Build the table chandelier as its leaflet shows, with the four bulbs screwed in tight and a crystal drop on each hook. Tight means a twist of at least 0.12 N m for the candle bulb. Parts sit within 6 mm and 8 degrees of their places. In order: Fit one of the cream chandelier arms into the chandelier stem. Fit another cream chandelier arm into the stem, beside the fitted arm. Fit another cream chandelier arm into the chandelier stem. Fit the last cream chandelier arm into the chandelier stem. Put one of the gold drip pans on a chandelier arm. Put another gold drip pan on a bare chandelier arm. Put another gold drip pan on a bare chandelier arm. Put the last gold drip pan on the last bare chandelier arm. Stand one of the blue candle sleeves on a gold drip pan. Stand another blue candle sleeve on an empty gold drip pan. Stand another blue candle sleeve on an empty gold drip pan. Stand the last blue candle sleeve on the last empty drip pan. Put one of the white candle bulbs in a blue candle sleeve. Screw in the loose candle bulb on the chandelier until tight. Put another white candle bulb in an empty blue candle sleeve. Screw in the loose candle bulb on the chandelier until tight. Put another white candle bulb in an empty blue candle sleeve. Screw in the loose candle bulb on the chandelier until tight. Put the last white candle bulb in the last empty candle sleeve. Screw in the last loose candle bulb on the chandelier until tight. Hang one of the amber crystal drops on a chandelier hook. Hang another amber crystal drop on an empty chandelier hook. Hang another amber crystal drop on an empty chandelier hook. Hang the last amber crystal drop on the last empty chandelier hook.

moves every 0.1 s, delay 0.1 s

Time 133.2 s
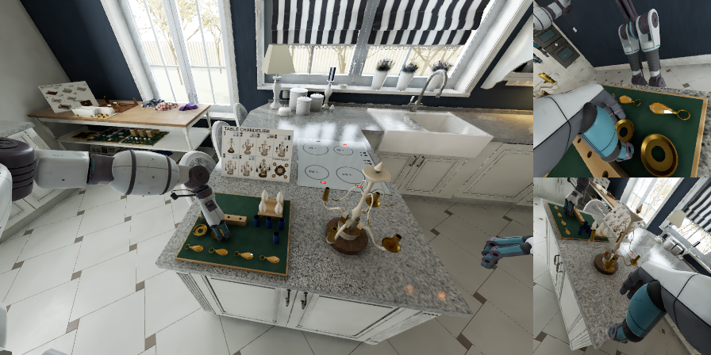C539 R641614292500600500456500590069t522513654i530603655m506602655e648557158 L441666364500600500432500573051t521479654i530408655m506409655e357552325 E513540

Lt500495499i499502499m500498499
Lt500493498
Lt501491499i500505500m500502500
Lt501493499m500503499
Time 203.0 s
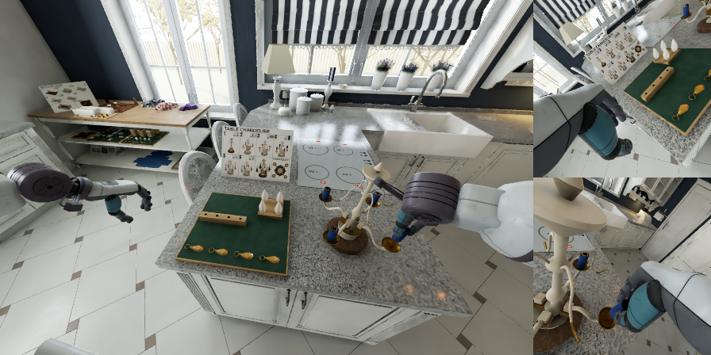C539 R599624330501600501590499543018t521539653i530578654m506578654e657547241 L379625358500600500452500412040t522472653i530411655m506412655e318549234 E513540

R500522501
R500518500
R500514500
R500507500
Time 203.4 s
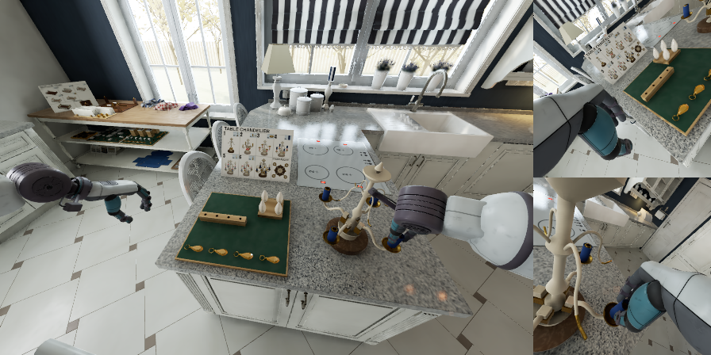C539 R599631330501600501590499543018t521539653i530578654m506578654e656550242 L379624358500600500452500412040t522472653i530411655m506412655e318549234 E513540

hold
hold
R500501500t502510497i500494498
Rt501503499i500498499m500499499
Rt500499500i500501500m500501500
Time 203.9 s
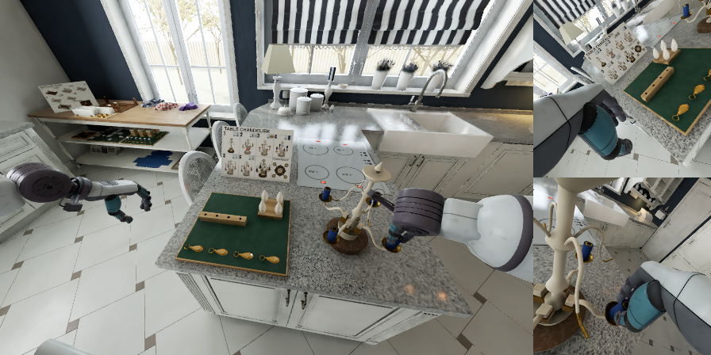C539 R599632331501600501590499543019t521539653i531578654m506578654e656550242 L379625358500600500452500412040t522472653i530411655m506412655e318550234 E513540

hold
Rt500499500i500501500m500501500
Ri500501500m500501500
Rt500497500i500503500m500504500
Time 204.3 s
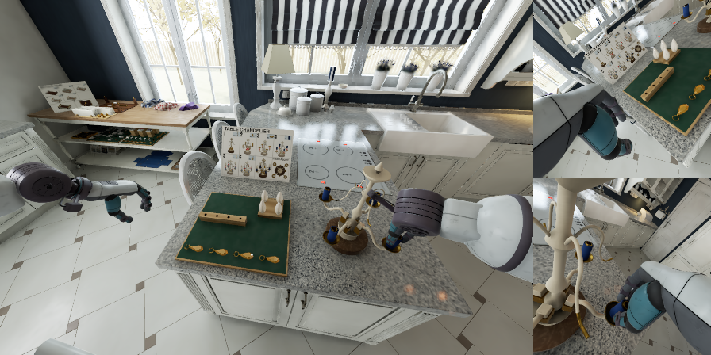C539 R599632331501600501590499543022t521537653i530580654m506580654e656550242 L379625358500600500452500412040t522472653i530411655m506412655e318550234 E513540

Rt500492500i500507500m500507500
Rt500491500i500508500m500508500
Ri499505500
hold
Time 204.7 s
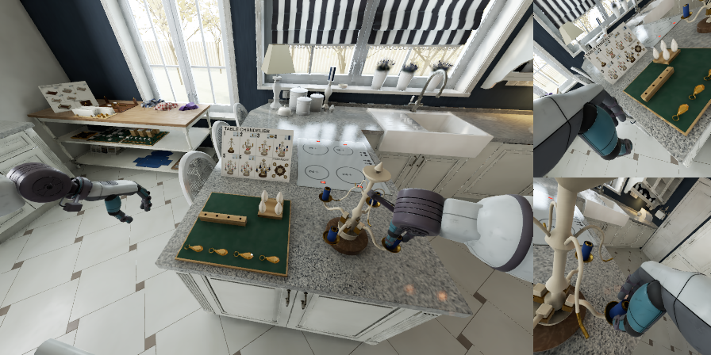C539 R599632331501600501590499543038t521529653i530588654m506588654e656550242 L379625358500600500452500412040t522472653i530411655m506412655e318550234 E513540

hold
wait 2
R500489500t501497500i500503500m500503500
R499480500
R497476499
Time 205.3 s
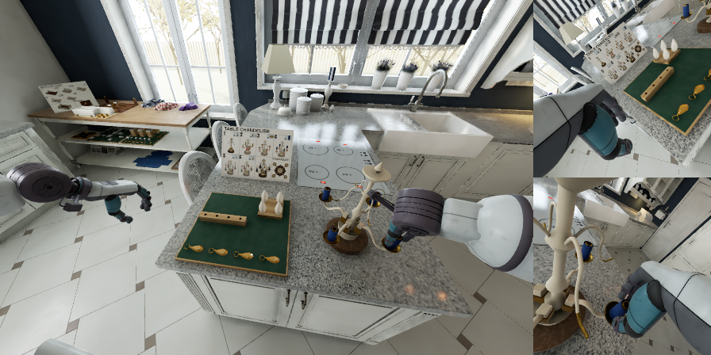C539 R599629331501600501590499543042t521527653i530589654m506590654e657549241 L379625358500600500452500412040t522472653i530411655m506412655e318549234 E513540

R494479497
R486478496500499500500e499490505
R476477494500499501500e496489513
R463473493500498502500e493489522
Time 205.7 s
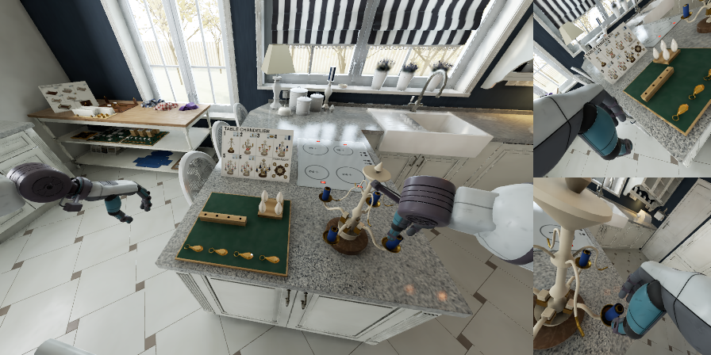C539 R595620330501600501590499543045t522525653i530591654m506591654e656545244 L379624358500600500452500412040t522472653i530411655m506412655e318550234 E513540

R454471493499497503500e489490530
R448472497500497504500e485489537
R445478502500497505500e481491543
R445489510500496505500e477495548
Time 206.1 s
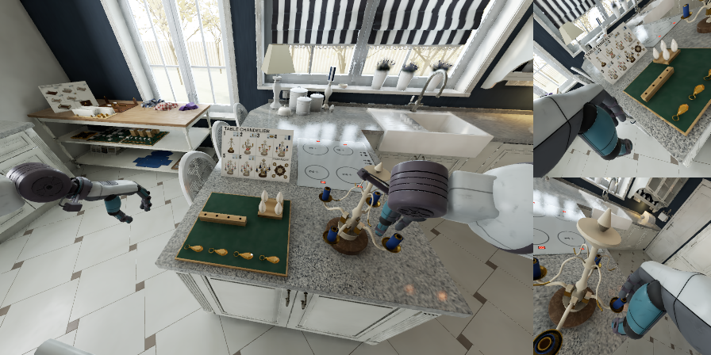C539 R577609328496600502589502546045t522525653i530591654m506591654e651541257 L379624358500600500452500412040t522472653i530411655m506412655e318550234 E513540

R446498518499496504500e472496553
R447508527499496502500e465488558
R447515534500496500500e458491561
R448521539500496498500e453500560
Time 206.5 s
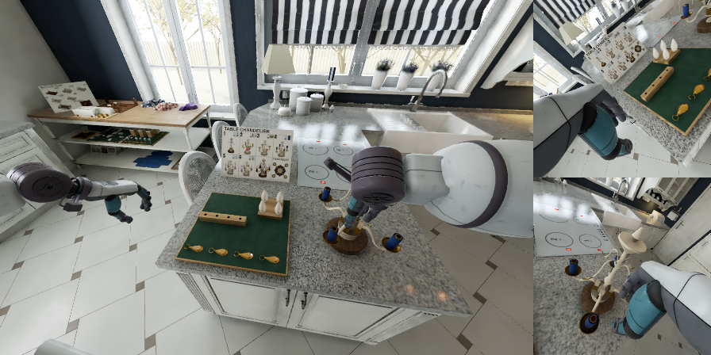C539 R555609336493600501586506551045t522525653i530591654m506591654e638538281 L379624358500600500452500412040t522472653i530411655m506412655e318549234 E513540

R450526541499496496500e448499558
R454529542500496496500e445494553
R456530543500496496500e446499547
R458532544500497497500e450512540
